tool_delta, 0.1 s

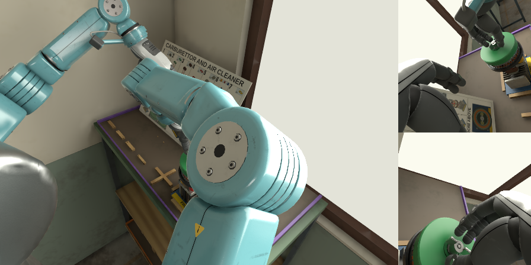R 17 423 423, 0 100 0, 100 0 -1, 28, tips 15 25 124, 24 68 125, 6 68 125. L -96 355 580, 0 100 1, -94 0 35, 96, tips 15 12 123, 24 -106 124, 6 -106 125. Base. Camera 620, 2 64 77, 100 -4 0

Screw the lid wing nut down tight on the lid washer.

R500500498500500500501t500500500i500500500m500500500 Lt500500500m500500500 B500500500
